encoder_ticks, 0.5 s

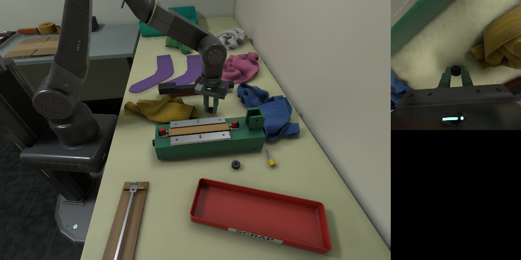R joints -17 41 82 0 57 -55, 575 94 20, -1 0 -100, -95 30 1, 23. Torso joints 329. Base. Camera 597 -527 529, -10 70 -71, 99 10 -4
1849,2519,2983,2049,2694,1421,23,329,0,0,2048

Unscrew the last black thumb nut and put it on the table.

1849,2525,2984,2048,2686,1422,38,329,0,0,2048
